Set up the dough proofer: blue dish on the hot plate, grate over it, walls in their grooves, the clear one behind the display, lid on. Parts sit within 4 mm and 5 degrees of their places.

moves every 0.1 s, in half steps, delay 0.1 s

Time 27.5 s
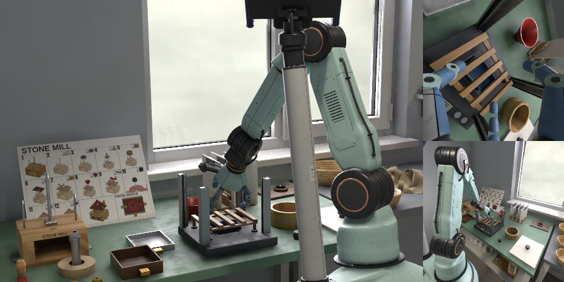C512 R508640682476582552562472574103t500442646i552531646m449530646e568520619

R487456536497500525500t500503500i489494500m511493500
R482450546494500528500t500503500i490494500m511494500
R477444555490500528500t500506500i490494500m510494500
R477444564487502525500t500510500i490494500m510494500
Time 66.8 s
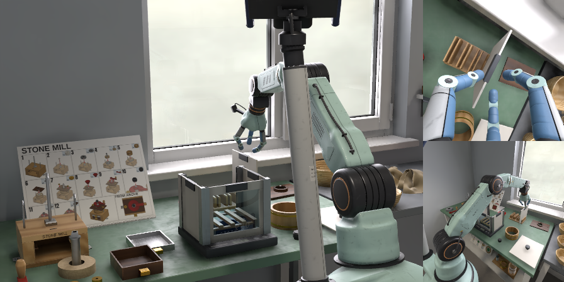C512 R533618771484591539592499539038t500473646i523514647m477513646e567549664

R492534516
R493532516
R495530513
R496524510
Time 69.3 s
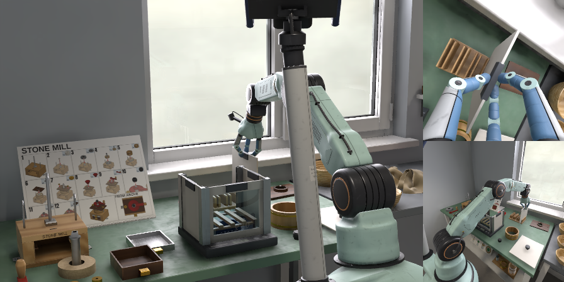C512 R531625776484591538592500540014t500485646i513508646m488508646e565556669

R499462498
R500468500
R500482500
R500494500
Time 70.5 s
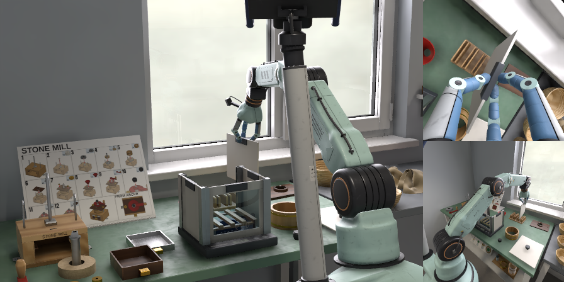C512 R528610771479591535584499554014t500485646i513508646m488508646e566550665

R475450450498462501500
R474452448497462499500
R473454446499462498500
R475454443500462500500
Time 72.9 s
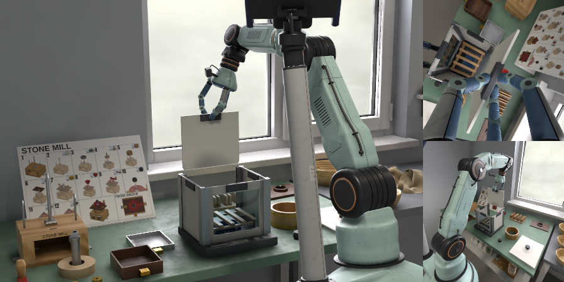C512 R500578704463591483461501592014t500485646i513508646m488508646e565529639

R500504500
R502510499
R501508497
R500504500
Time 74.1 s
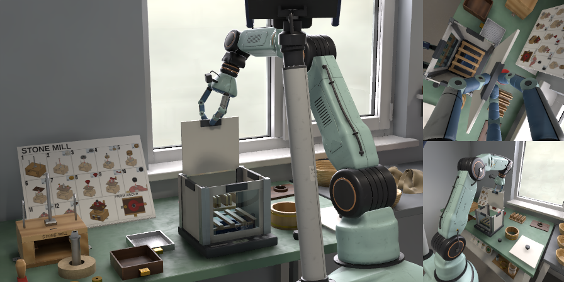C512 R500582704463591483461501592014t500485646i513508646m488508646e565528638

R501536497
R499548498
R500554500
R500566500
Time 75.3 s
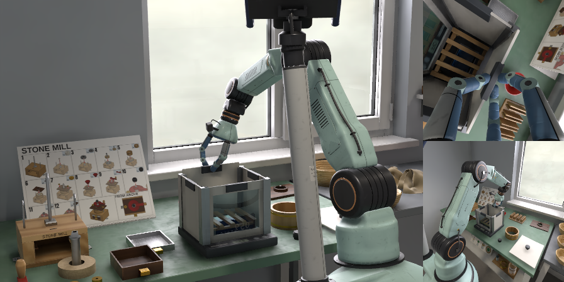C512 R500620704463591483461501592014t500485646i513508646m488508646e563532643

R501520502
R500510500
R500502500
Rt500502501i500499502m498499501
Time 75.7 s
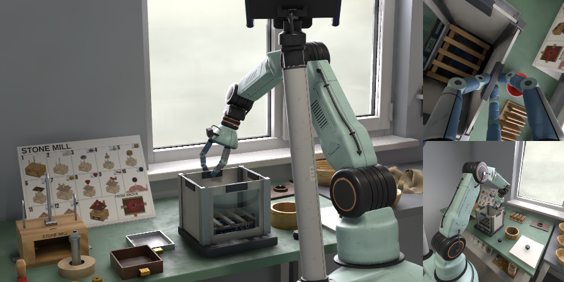C512 R500623704463591484461501592014t500485646i513508646m488508646e562533644

Rt500503501m496499501
Rt500503501i499499501m497499501
Rt500502499i499499499m500499500
Rt500500498i501500498m501500499
Rt500497498i503501498m499501499
Rt500495498i505502499m496502499
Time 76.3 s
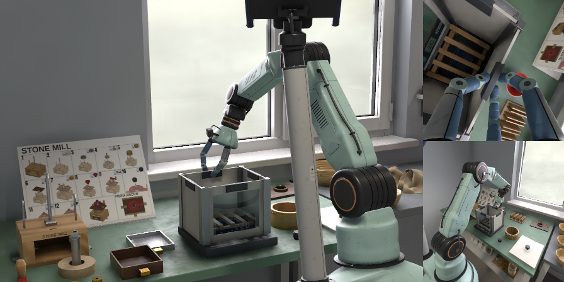C512 R500623704463591484461501592017t500484648i514509647m487509647e562533644

Rt500485499i514507500m486507500
Rt500487500i510505501m487505501
R500500500t500492501m491504501
hold
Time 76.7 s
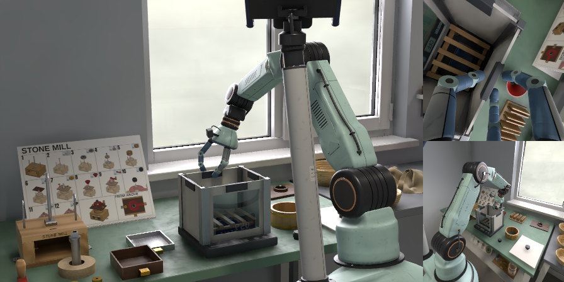C512 R500624704463591484461501592040t500471646i524514646m477514646e562533644

Rm499500500
R500498500i501500500
R508484503
R513468505
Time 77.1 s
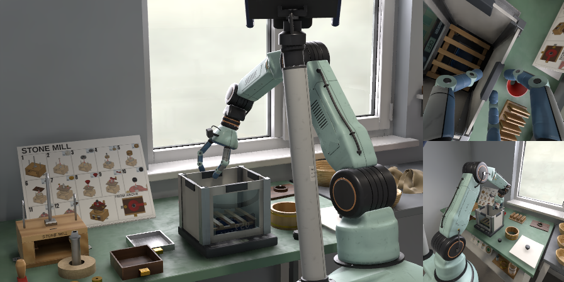C512 R500623704463591484461501592044t500470647i525515647m474515647e562533644

R518456508
R523452508
R541454509499506503500
R561462512500516506500
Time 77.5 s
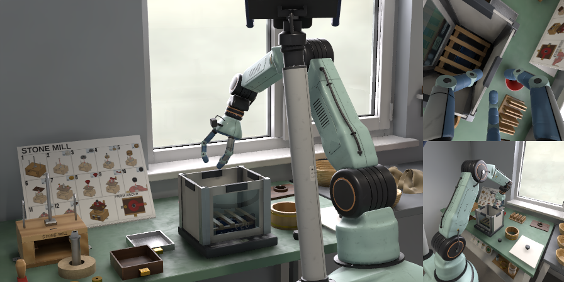C512 R503616705463591484461501592044t500470647i526515647m474515647e565530642

R581476512501524508500
R598490512501532508500
R601504510500534506500
R600514506502534506500
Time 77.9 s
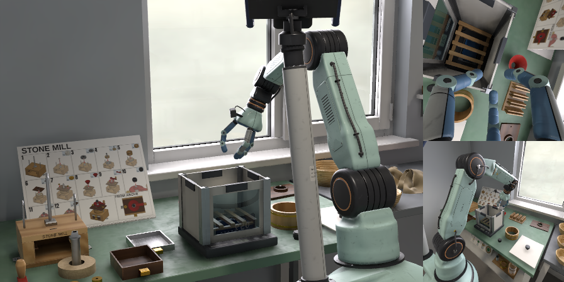C512 R520609708455589492478498598044t500470647i526515647m474515647e573524635

R599522505503536503500
R597526503503536501500
R594530502504536500500
R594534502506536500500
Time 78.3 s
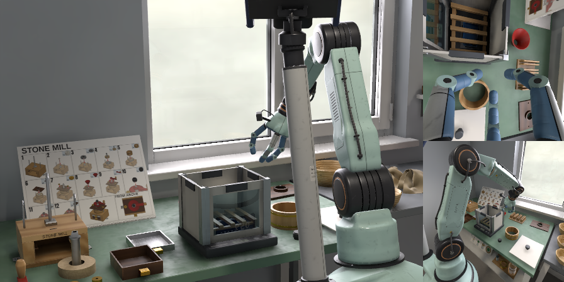C512 R542613710452587506505496600045t500470647i526515647m474515647e580520628

R595536500506536498500
R592536499505534496500
R591538499504534494500
R591540499503536492500
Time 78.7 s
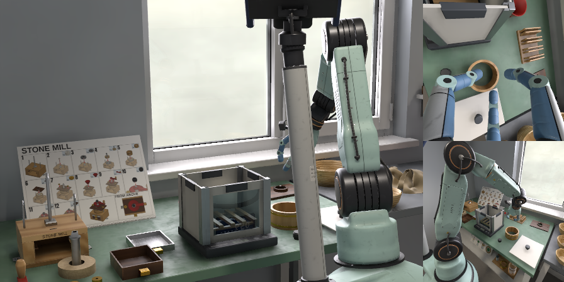C512 R563621710456587522532492594045t500470647i526515647m474515647e583519624

R590542498503536490500
R589544496503536490500
R587548497503534490500
R585550497502534488500
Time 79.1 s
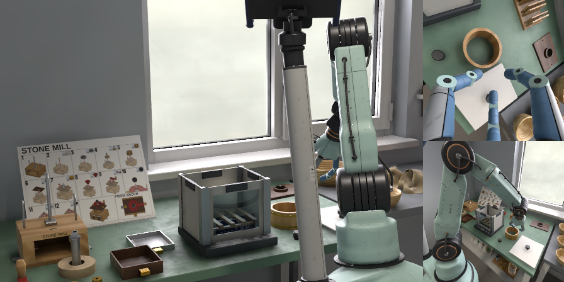C512 R583630710468588535556488582045t500470647i526515647m474515647e585518624

R582554499501534487500
R575558499499534487500
R562558503500528489500
R545554505499522492500
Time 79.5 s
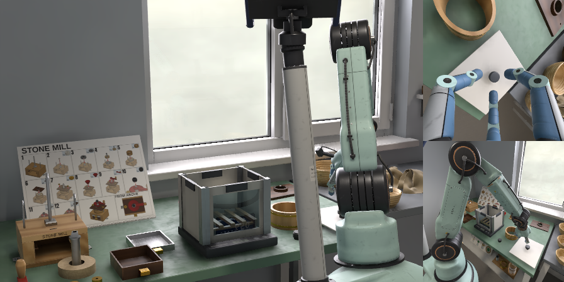C512 R602642709485590541573482566045t500470647i526515647m474515647e589521630

R523544510500512494500
R503534514
R497518510
R499504503500500500500
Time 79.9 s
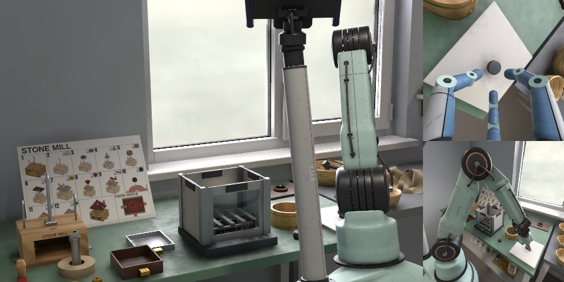C512 R608652711493591542579479558045t500470647i526515647m474515647e591525638

hold
hold
R495514509
R492530516
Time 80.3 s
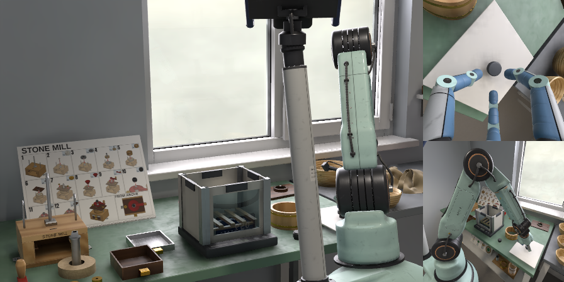C512 R608652712493591542579479558045t500470647i526515647m474515647e592525639

R492534518
R495532515
R497528514
R498524512
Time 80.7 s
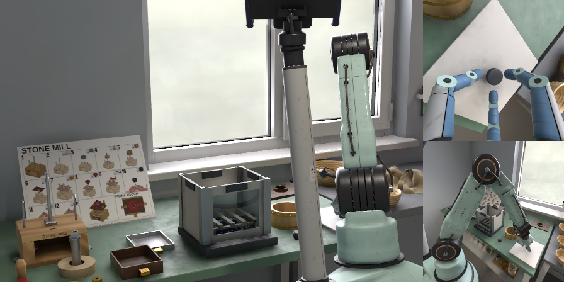C512 R607659715493591542579479558045t500470647i526515647m474515647e593529646

R499516507
hold
hold
Rt500499500
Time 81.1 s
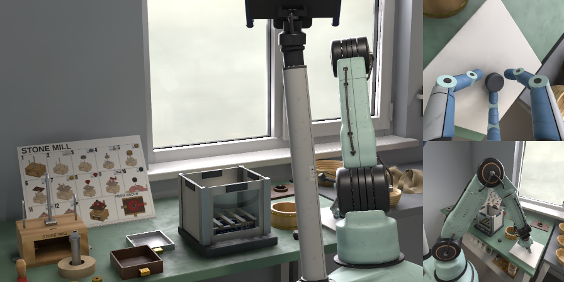C512 R607663717493591542579479558044t500470647i526515647m474515647e593531649

Rt500505500i496498500m505498500
hold
Rt500505500i496498500m505497500
Rt500505500i496498500m505497500
Rt500505500i496498500m504497500
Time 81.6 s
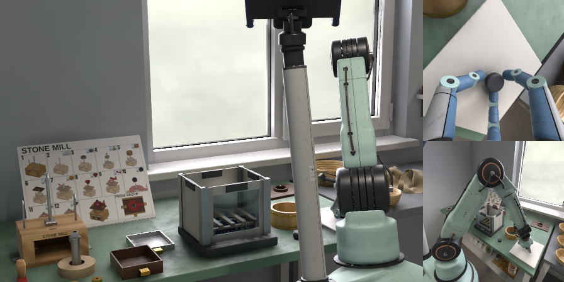C512 R607663717493591542579479558035t500475647i523513647m478513647e593531649

Rt500505500i499500500m501499500
Rt500503499i496498498m504497498
Rt500507496i489494495m511494495
Rt500512494i483490492m517490491
Rt500513494i483490492m518490491
R500496500
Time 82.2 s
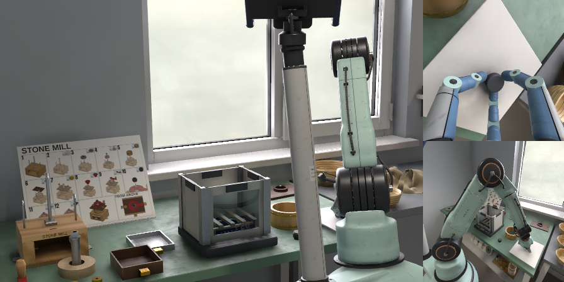C512 R607663717493591542579479558030t500478646i521512646m480511647e593531649

R500488500
R500478500500502500500m517492492
R500472500
R500470500
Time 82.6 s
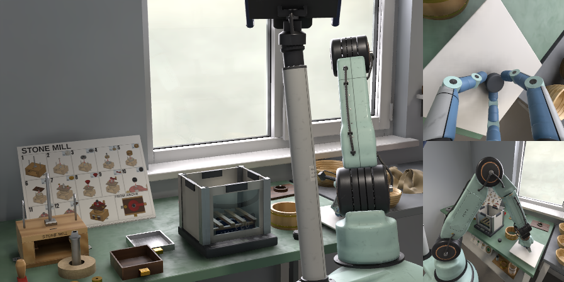C512 R607661717493591542579479558029t500479646i520511646m481511646e593530647

R500470500
R500472500
R499484498
hold
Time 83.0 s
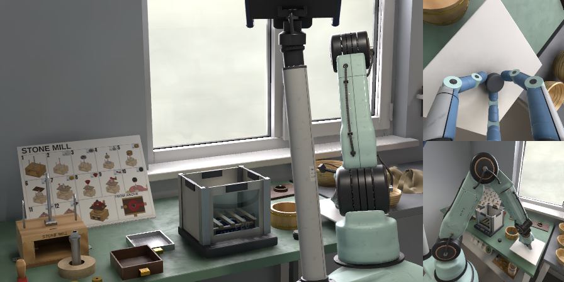C512 R607654717493591542579479557029t500479646i521511646m481511646e592527643

hold
hold
R500482500
R500462500
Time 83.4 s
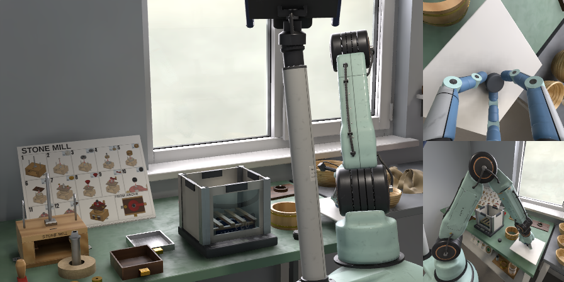C512 R607654717493591542579480557029t500479646i521511646m481511646e591527642

R500440500
R497422499500498500500
R485410495500494500500
R471408492500486500500
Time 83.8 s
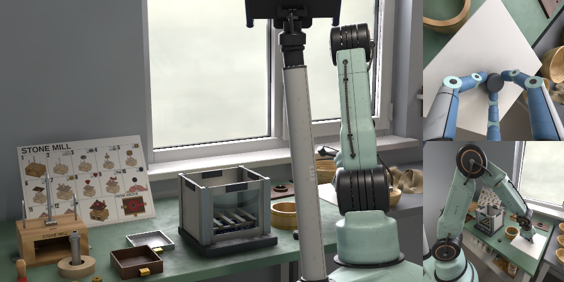C512 R606639717493591542578479558029t500479646i521511646m481511646e589522634

R449416486500476500500
R428426482500470500500
R419436482501464502500
R415442479501462502500
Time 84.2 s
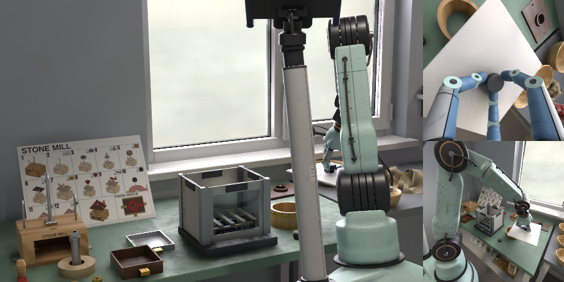C512 R593622713485591540566479572029t500479646i521511646m481511646e585517619

R415448479501462502500
R417454476499462503500
R417460476499460503500
R417464476501460502500
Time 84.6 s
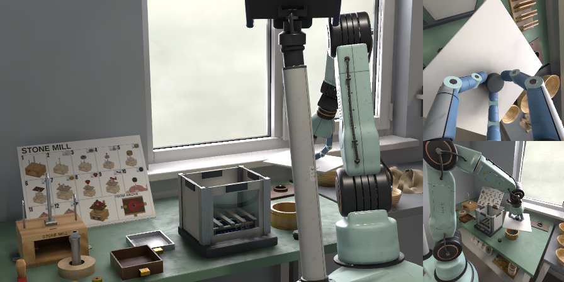C512 R575611708474590534544479588029t500479646i521511646m481511646e582515610

R418470475500462500500
R418474473498462501500
R418480473499462503500
R418482473501460502500
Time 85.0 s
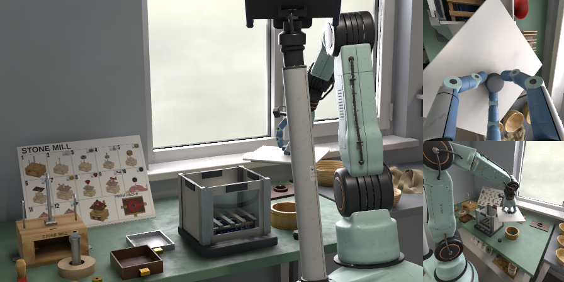C512 R557605702466591525517480596029t500479646i521511646m481511646e582515606

R418484473501460502500
R419488473499462503500
R421492472499462503500
R421494470498460501500
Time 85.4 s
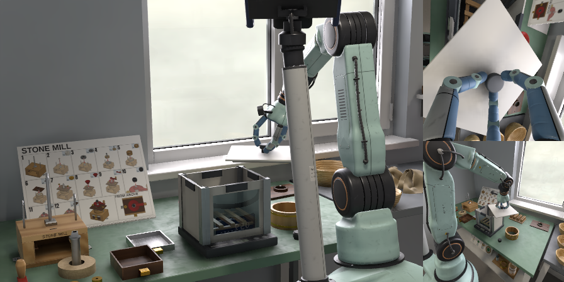C512 R539602696460590515489479597029t500479646i521511646m481511646e582515607

R421498470500460500500i483492492m517492492
R421500470499462503500
R422504469499462503500
R425508470499464503500
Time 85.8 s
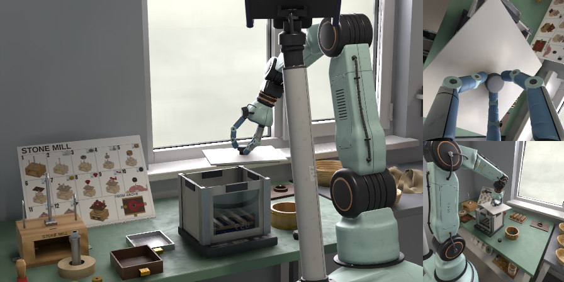C512 R522602689458591502461480590029t500479646i520512646m481511646e581516611

R433516474498468501500
R448522478498474501500
R471530486498484501500
R490530496
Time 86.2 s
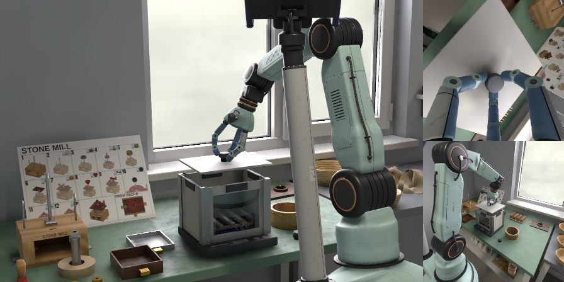C512 R509606684459591492443481580029t500479646i520512646m481511646e577517617

R500518500
R502504499501500502500
hold
R500498500
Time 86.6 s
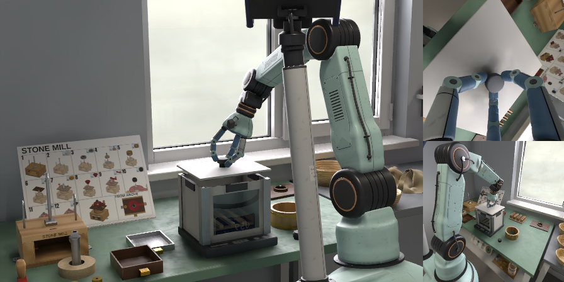C512 R509609683458590492442480579029t500479646i520512646m481511646e575518619

R500500500
R500508500
R502516499
R502518499498498501500
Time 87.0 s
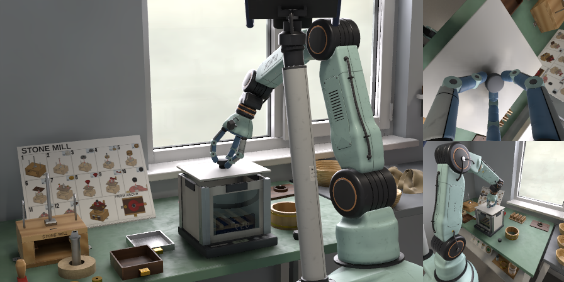C512 R509611683458590492442480579029t500479646i520512646m481511646e575518619

R502516499
R500516500
R500514500
R500508500
